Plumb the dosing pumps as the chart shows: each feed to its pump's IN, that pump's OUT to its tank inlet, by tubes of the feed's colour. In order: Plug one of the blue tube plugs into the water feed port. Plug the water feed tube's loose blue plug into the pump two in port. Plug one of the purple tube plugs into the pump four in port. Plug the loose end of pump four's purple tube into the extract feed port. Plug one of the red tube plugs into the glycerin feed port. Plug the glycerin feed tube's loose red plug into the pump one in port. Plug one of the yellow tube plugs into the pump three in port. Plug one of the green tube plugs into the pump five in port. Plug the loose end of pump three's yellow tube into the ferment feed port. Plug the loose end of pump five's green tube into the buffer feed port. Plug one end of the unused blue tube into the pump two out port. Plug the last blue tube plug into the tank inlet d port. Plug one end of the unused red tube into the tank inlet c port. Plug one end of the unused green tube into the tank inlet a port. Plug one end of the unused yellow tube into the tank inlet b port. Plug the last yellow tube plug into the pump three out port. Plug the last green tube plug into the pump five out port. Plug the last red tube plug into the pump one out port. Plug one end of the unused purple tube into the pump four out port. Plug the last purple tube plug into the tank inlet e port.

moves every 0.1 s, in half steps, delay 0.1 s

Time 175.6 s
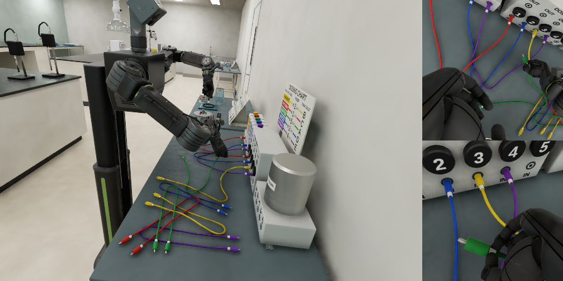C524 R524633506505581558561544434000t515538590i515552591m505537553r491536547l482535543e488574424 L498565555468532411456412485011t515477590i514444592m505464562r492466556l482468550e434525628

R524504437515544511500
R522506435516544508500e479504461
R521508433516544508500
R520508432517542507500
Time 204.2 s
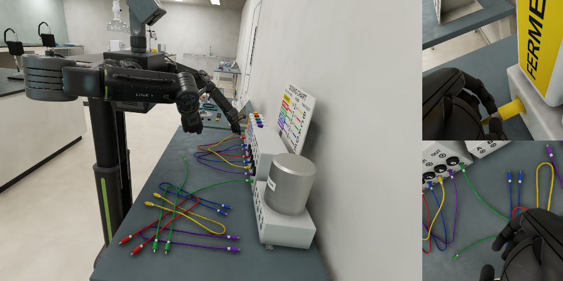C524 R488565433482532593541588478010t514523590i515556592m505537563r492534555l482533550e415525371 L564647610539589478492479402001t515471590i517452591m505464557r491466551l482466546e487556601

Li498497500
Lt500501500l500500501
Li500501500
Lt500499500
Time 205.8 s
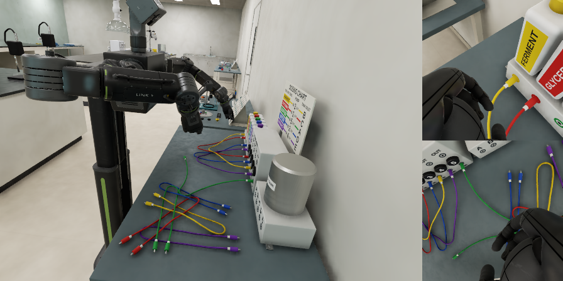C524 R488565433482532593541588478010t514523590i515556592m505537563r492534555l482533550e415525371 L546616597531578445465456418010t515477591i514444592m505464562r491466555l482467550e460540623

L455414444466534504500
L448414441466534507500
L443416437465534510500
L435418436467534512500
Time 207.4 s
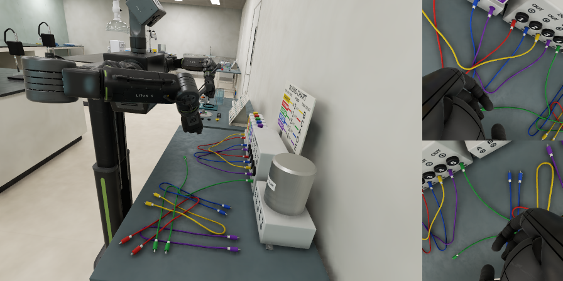C524 R488565433482532593541588478010t514523590i515556592m505537563r492534555l482533550e415526371 L499566556469533411455412483010t515477591i514444592m505464562r491466555l482467550e436538628

L488492494498502501500e497502500
hold
hold
hold
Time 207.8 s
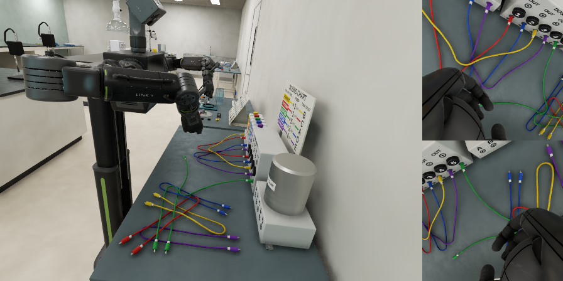C524 R488565433482532593541588478010t514523590i515556592m505537563r492534555l482533550e415525371 L497565555468532411456412485010t515477591i514444592m505464562r491466555l482467550e435539628

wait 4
L497500500
hold
hold
L497498500 B500503500
B500510500
B500521500
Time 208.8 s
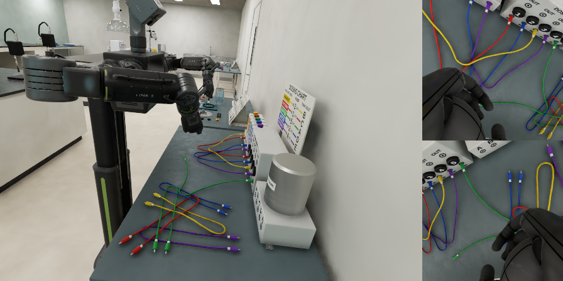C524 R488565433482532593541588478010t514523590i515556592m505537563r492534555l482533550e415525371 L497565555468532411456412484010t515477591i514444592m505464562r491466555l482467550e435539629

L499500508500500500500 B500532500
L498502514 B500542499
B500549499
B500555499
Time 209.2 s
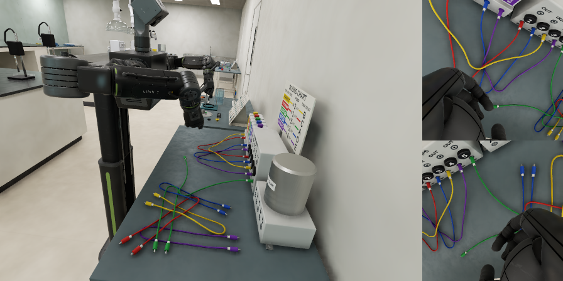C524 R489565448482532593541588478010t514523590i515556592m505537563r492534555l482533550e416525384 L498565570467532411456412484010t515477591i514444592m505464562r491466555l482467550e436539642

B500559499
B500561499
B500561499
B500559499
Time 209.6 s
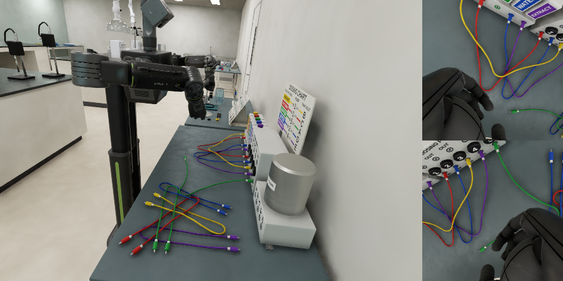C524 R491565475482532593541588478010t514523590i515556592m505537563r492534555l482533550e417525410 L500565596467532411456412484010t515477591i514444592m505464562r491466555l482467550e438539667

B500554500
B500548500
B500540499
B500531499
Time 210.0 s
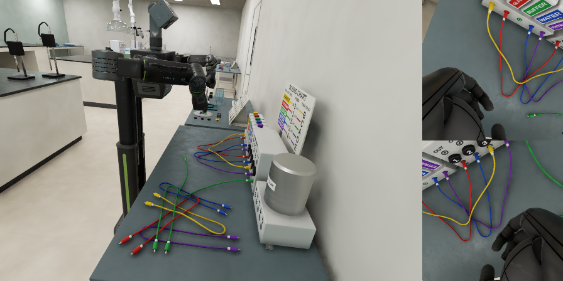C524 R492565498482532593541588477010t514523590i515556592m505537563r492534555l482533550e418525434 L502565620467532411456412485010t515477591i514444592m505464562r491466555l482467550e440539691

B500520500
B500509500
hold
hold
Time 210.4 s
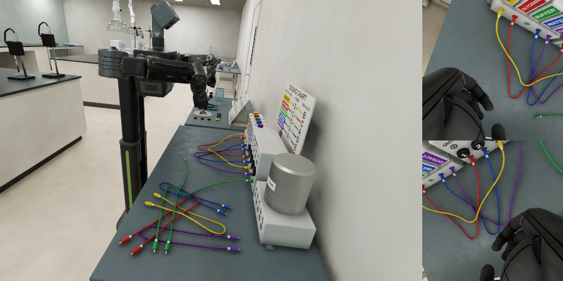C524 R493565505482532593541588477010t514523590i515556592m505537563r492534555l482533550e418525443 L502565627467532411456412485010t515477591i514444592m505464562r491466555l482467550e441539700

hold
hold
hold
R510516503498498497500
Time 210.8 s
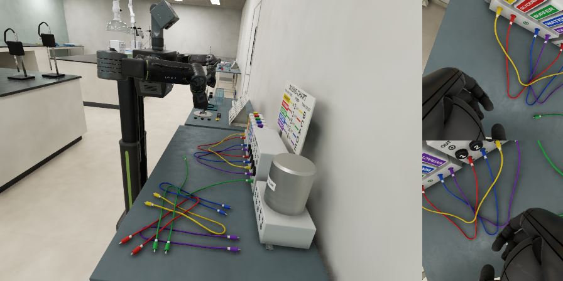C524 R492565504483532593541588478010t514523590i515556592m505537563r492534555l482533550e418525443 L502565626467532411456412485010t515477591i514444592m505464562r491466555l482467550e441539700

R522538499495494493500
R531560495491484487500
R535574494486476480500
R535580497483472476500
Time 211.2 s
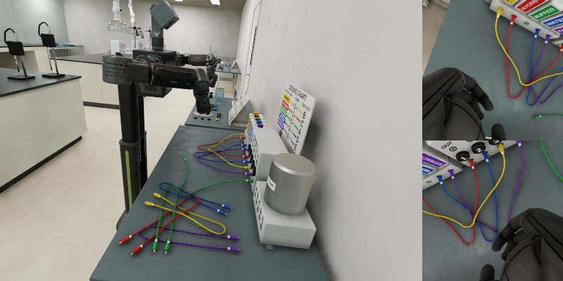C524 R496572504479536591546586477010t514523590i515556592m505537563r492534555l482533550e422528442 L502565626467532411456412485010t515477591i514444592m505464562r491466555l482467550e441539700

R530580501480470472500
R521578502481470470500
R512574504481470470500
R506574505482470468500
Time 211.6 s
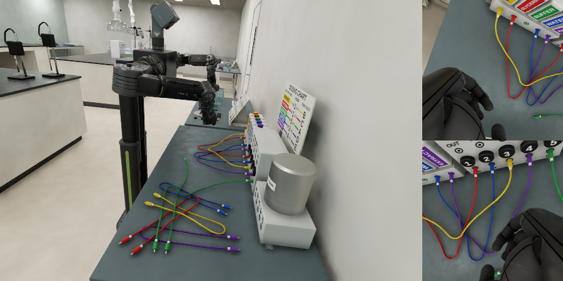C524 R501586504470549582564574479010t514523590i515556592m505537563r492534555l482533550e430536441 L502565626467532411456412485010t515477591i514444592m505464562r491466555l482467550e441539700

R501574504482470468500
R495572506482470468500
R487570506482472468500
R480568510484472467500
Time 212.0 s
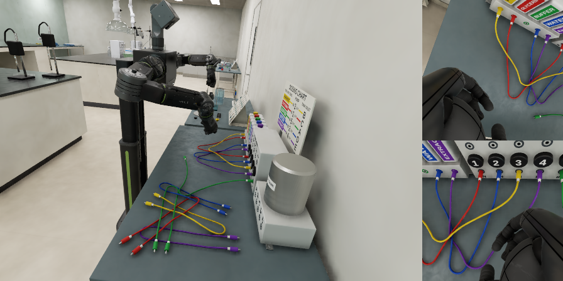C524 R502599504466563570579559485010t514523590i515556592m505537563r492534555l482533550e433540442 L502565626467532411456412485010t515477591i514444592m505464562r491466555l482467550e441539700

R473568510486472466500
R467568512487472465500
R462568512487472465500
R458570513487472465500
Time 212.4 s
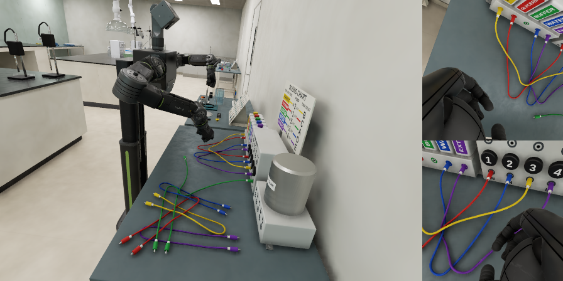C524 R498612506469575559591541495010t514523590i515556592m505537563r492534555l482533550e432541442 L502565626467532411456412485010t515477591i514444592m505464562r491466555l482467550e441539700

R454570515489472464500
R450572519491474463500
R446576521492474464500
R441580525493474463500
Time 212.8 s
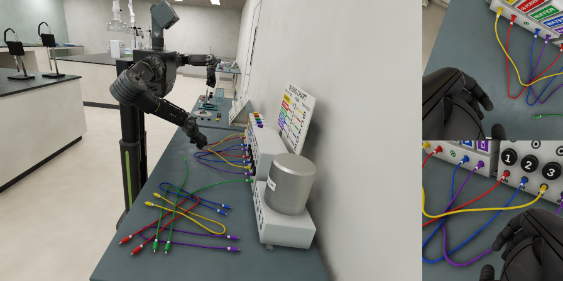C524 R490625508478584549597521509010t514523590i515556592m505537563r492534555l482533550e431543442 L502565626467532411456412485010t515477591i514444592m505464562r491466555l482467550e441539700

R442584529494474465500
R446582531497480472500
R455576530497486482500e476572515
R467560523e476560515
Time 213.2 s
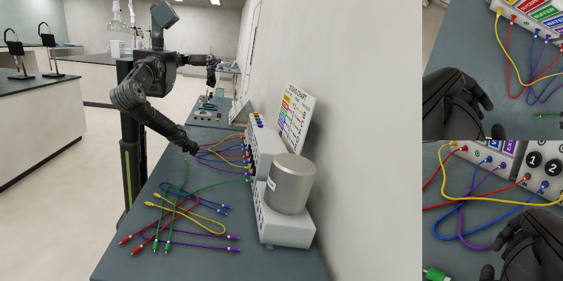C524 R482639513487588545598503522010t514523590i515556592m505537563r492534555l482533550e430550443 L502565626467532411456412485010t515477591i514444592m505464562r491466555l482467550e441539700

R480544517498498494500
R490526510
hold
R497504502500500500500
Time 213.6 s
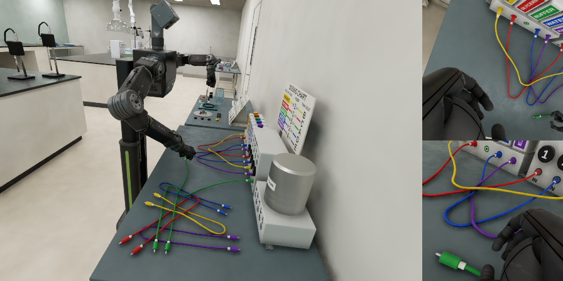C524 R479646515490589544597500523010t514523590i515556592m505537563r492534555l482533550e426559445 L502565626467532411456412485010t515477591i514444592m505464562r491466555l482467550e441539700

R498500501
hold
hold
hold
R496506508
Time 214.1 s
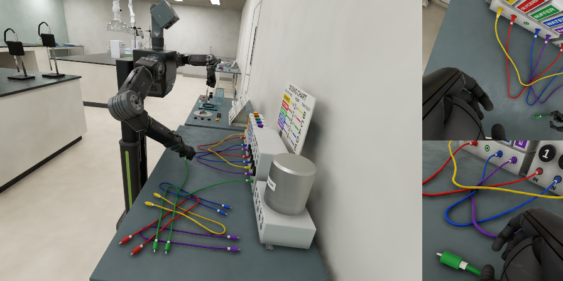C524 R479647516489589544597500523010t514523590i515556592m505537563r492534555l482533550e426560445 L502565626467532411456412485010t515477591i514444592m505464562r491466555l482467550e441539700

R494514519500498500500
R491522529
R492526533
R489528530500498500500
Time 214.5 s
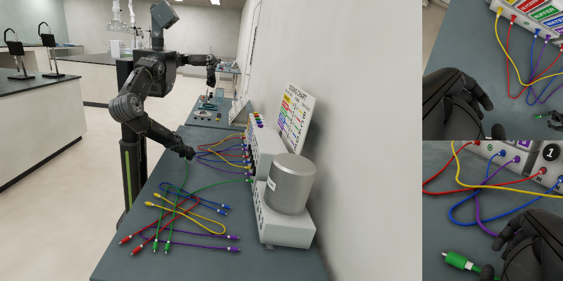C524 R478649518489589544597500524010t514523590i515556592m505537563r492534555l482533550e426563446 L502565626467532411456412485010t515477591i514444592m505464562r491466555l482467550e441539700

R491528526
R494526516
R497526507t500502500i500497500
R498520501t500503499i500497499m500500499
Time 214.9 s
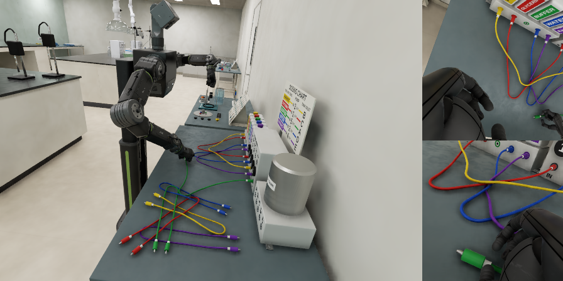C524 R477654523489589544597500525010t514523590i515556592m505537563r492534555l482533550e426569449 L502565626467532411456412485010t515477591i514444592m505464562r491466555l482467550e441539700

R497514500t500502500i500498500m499500500
R497508500t500503499i500497499m500500499
Rt501506498i501493497m500500498r500500498l500501498
Rt500499500i500499500m501500500r500500501l501500500
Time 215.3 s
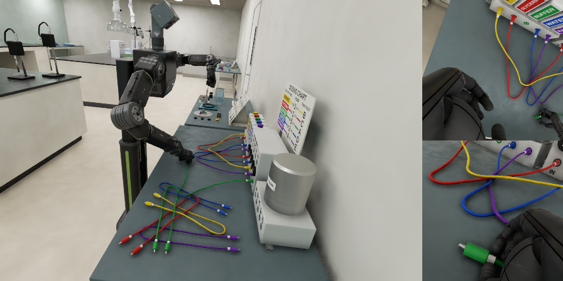C524 R477657523489589544597500525006t514526590i515553591m505536562r492534555l482533550e425571450 L502565626467532411456412485010t515477591i514444592m505464562r491466555l482467550e441539700

Rt500499501i500499501m500500501r500500501l500500501
Rt500501502i500498502
Ri500496501
Rt500504500i500495500
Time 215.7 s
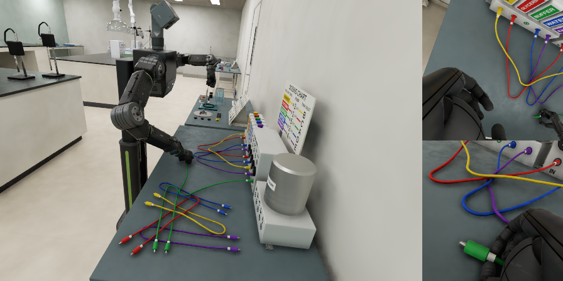C524 R477657523489589544597500525003t514527590i515550592m505536562r492534556l482533550e425572450 L502565626467532411456412485010t515477591i514444592m505464562r491466555l482467550e441539700

Rt500504500i501495500
Rt500504500i501495499
Rt500499500i501495499
Rt500502498i500497498
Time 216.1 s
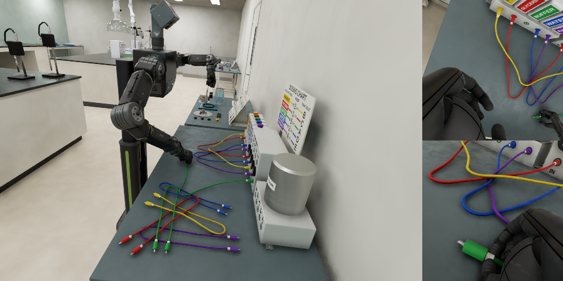C524 R477657523489589544597500525000t515530591i516546592m505536562r492534556l482533550e425571450 L502565626467532411456412485010t515477591i514444592m505464562r491466555l482467550e441539700

Rt500507496i501493496m500500498r500500498l501500498
Rt501510495i502491494m500500497
Rt500506497i501495497r500500497
Rm500500497l501500498
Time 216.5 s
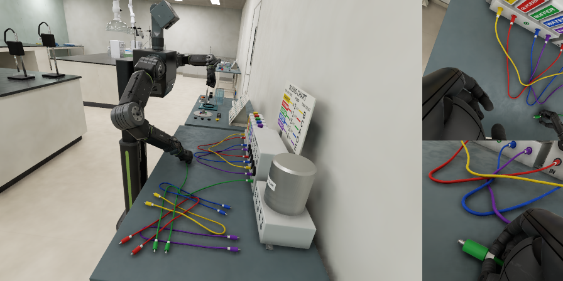C524 R477657523489589544597500525000t515530590i516544592m505536561r492534554l482533549e425572450 L502565626467532411456412485010t515477591i514444592m505464562r491466555l482467550e441539700

Rm500500497r500500498
Rr500500498l500500498
Rm500500497r500500498l500500498
R500492500r500500498
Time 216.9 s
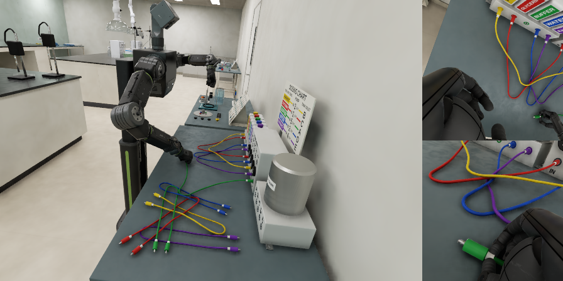C524 R477657523489589544597500525000t515530590i516544592m505536557r492534552l482533546e425572450 L502565626467532411456412485010t515477591i514444592m505464562r491466555l482467550e441539700

R498482501m500500498r500500498l500500498
R497470500m500500498r500500498
R497460500m500501498r500500498l500501498
R499452498r500501498
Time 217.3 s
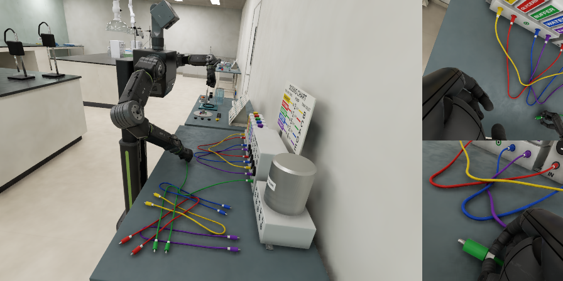C524 R477654523489589544597500525000t515530590i516544592m506537554r492534549l482533544e426570449 L502565626467532411456412485010t515477591i514444592m505464562r491466555l482467550e441539700

R498448501m500501499
R498460501l500501499
Rr499501499
hold
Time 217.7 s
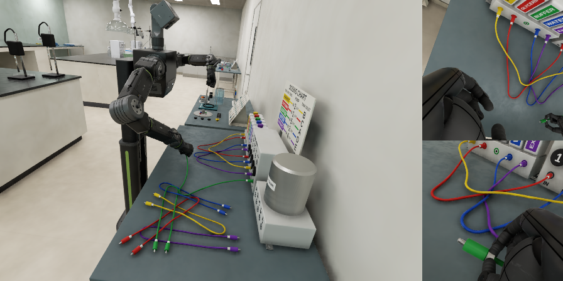C524 R477646523489589544597500525000t515530590i516544592m506538553r492535548l482534543e426564447 L502565626467532411456412485010t515477591i514444592m505464562r491466555l482467550e441539700

Rr500501499
hold
Rr500501500
R505490504
R515472514498502501500
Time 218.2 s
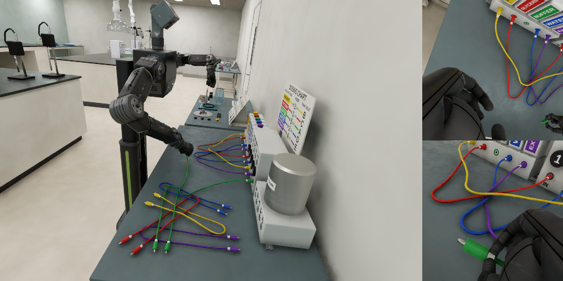C524 R477646523489589544597500525000t515530590i516544592m506538553r492536547l482535542e426563447 L502565626467532411456412485010t515477591i514444592m505464562r491466555l482467550e441539700

R536460533497510507500
R562460556495520513500
R579468574495530521500e566574537
R585478582496534525500e577592553
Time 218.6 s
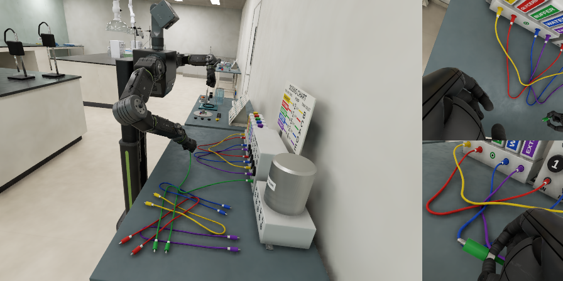C524 R482641528488589544598503519000t515530590i516544592m506538553r492536547l482535543e430566447 L502565626467532411456412485010t515477591i514444592m505464562r491466555l482467550e441539700

R585486582497536527500t500507497i501494497e583596568
R582492581497536527500t500509496i501492496e584592580
R580496578497538527500t501510495i502491495
R579498576500538527500t500511494i501490494
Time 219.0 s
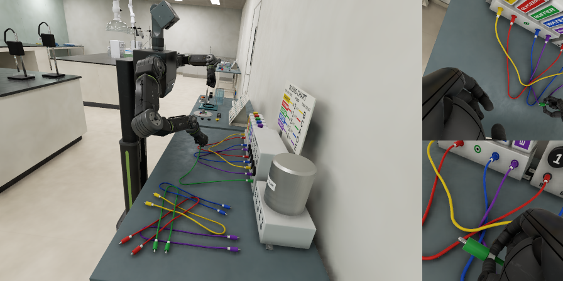C524 R497638542484588545598519499000t516531591i517544592m506538553r492536547l482535543e444581458 L502565626467532411456412485010t515477591i514444592m505464562r491466555l482467550e441539700

R578500575501538526500t500512493i499490493
R579500576504538527500t501513493i502489493
R578502579504538527500e586530601
R582504584506538525500e602504595
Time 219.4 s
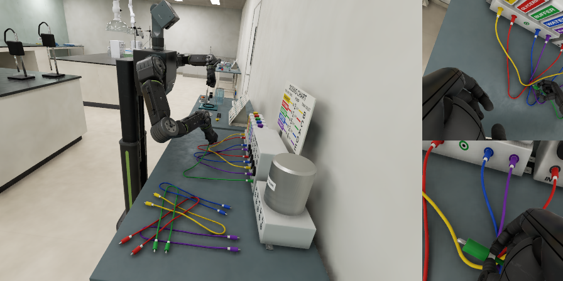C524 R511638555480585549591535477000t515531591i516544591m506538553r492536547l482535543e457593474 L502565627467532411456412485010t515477591i514444592m505464562r491466555l482467550e441539700

R583508588507538524500e609482592
R582510594509536523500e611468593
R578514599508532519500e595466602
R573516603508524514500e582468611
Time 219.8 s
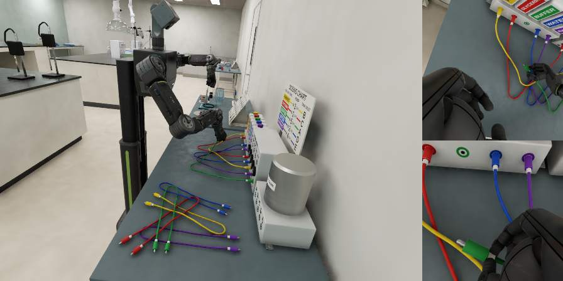C524 R525640571478579558577550460000t515531591i516544591m506538553r492536547l482535543e475592491 L502565627467532411456412485010t515477591i514444592m505464562r491466555l482467550e441539700

R562518594505520511500e562472608
R548516574507522510500e539480590
R532512546509526513500
R521508519514532517500
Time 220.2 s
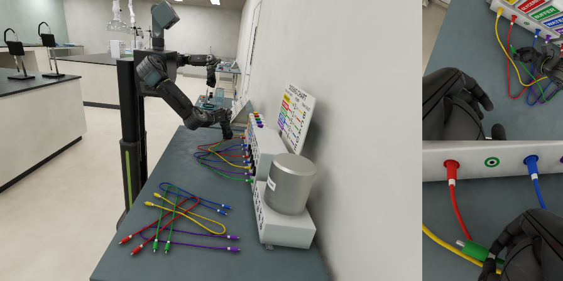C524 R537643588480575563566558452000t515531591i516544592m506538553r492536547l482535543e487587509 L502565627467532411456412485010t515477591i514444592m505464562r491466555l482467550e440539700

R516506498516536518500
R512506489516540518500
R513504484512542513500t501511494i502490494
R513504484507544507500t500507496i501494496
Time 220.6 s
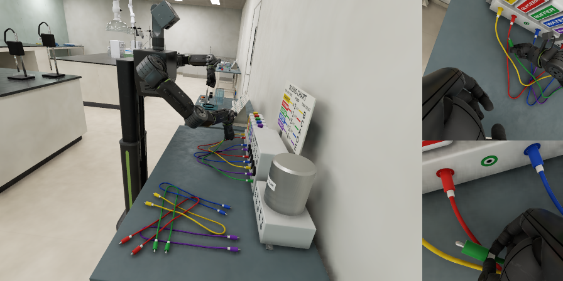C524 R541644590486567573549569446000t515531591i516544592m506538553r492536547l482535543e487588513 L502565627467532411456412485010t515477591i514444592m505464562r491466555l482467550e441539700

R513504484502546503500t500506497i501495497
R514506482500548503500
R516506481498548501500
R517506483498548501500
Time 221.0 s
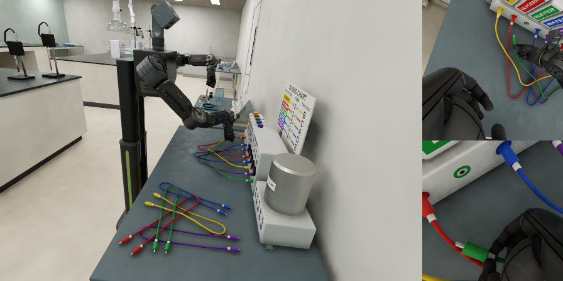C524 R544645588504565576530572437000t515531591i516544592m506538553r492536547l482535543e484590513 L502565627467532411456412485010t515477591i514444592m505464562r491466555l482467550e440539700

R520506483500546503500e499502516
R520506483500546503500e504498519
R523506484500544503500
R523506484498538501500
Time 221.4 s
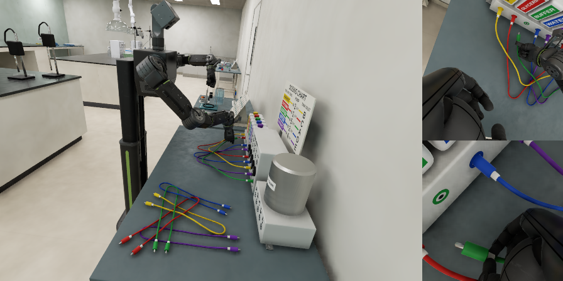C524 R548646585523565572510572431000t515531591i516544592m506538553r492536547l482535543e484591516 L502565627467532411456412485010t515477591i514444592m505464562r491466555l482467550e441539700

R522506487500528500500
R520506490500520500500
R516504491500512500500
hold
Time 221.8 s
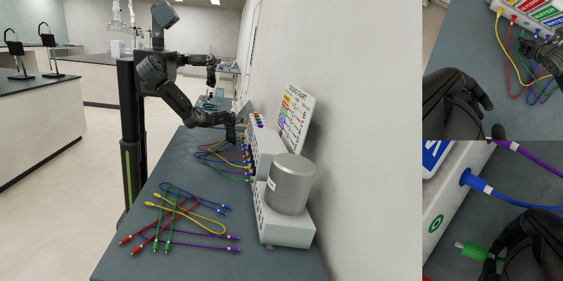C524 R553648583536566566497572431000t515531591i516544592m506538553r492536547l482535543e484590519 L502565627467532411456412485010t515477591i514444592m505464562r491466555l482467550e441539700

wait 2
R499498498
hold
R500500497
R508502494
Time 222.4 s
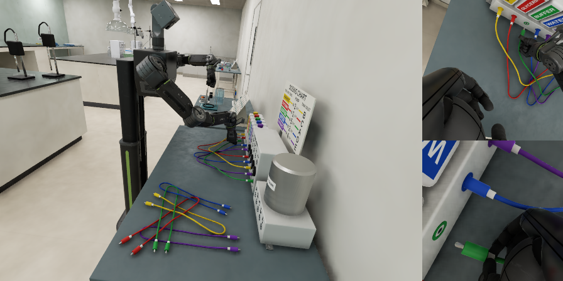C524 R555648582538566565495572431000t515531591i516544592m506538553r492536547l482535543e485590520 L502565627467532411456412485010t515477591i514444592m505464562r491466555l482467550e441539700

R517504490
R523502491
R523502494500502500500
R519498496499504496500
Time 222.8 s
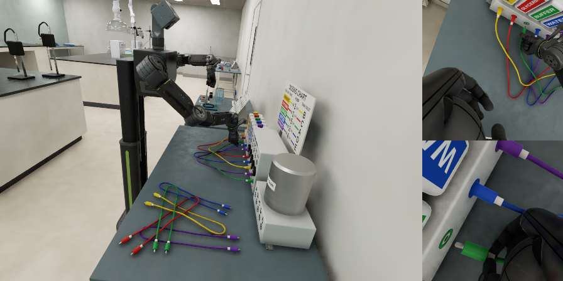C524 R558649581537566565495572431000t515531591i516544592m506538553r492536547l482535543e486589521 L502565627467532411456412485010t515477591i514444592m505464562r491466555l482467550e441539700

R518496497500508493500
R516490501499510491500
R513486505500508493500e511488509
R512486504500506493500t501507496i501493496e512488506
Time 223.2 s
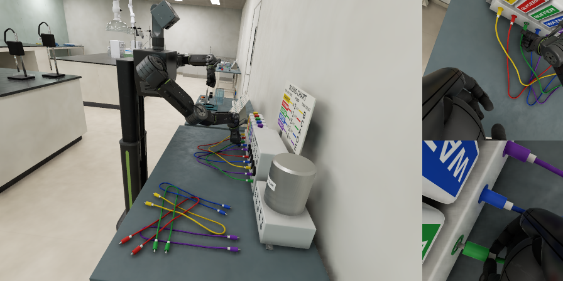C524 R561648581542565563494572431000t514531590i516545592m506538553r492536547l482535543e486588523 L502565627467532411456412485010t515477591i514444592m505464562r491466555l482467550e440539700

Rt502508496i502491495
Rt502509495i502490494
Rt502510495i502489494
R506496498t502511494i503488493
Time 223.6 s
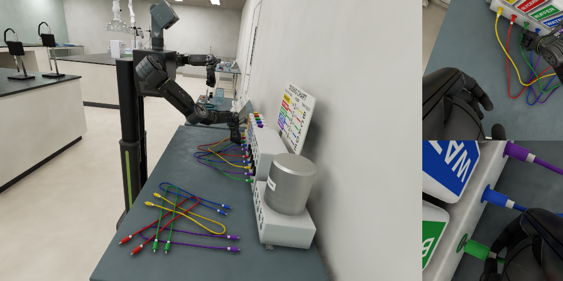C524 R561647582545564562494572431000t514532590i516545592m506538553r492536547l482535543e487587524 L502565627467532411456412485010t515477591i514444592m505464562r491466555l482467550e441539700

Ri502487492
hold
R508494497
R514492495e512486504
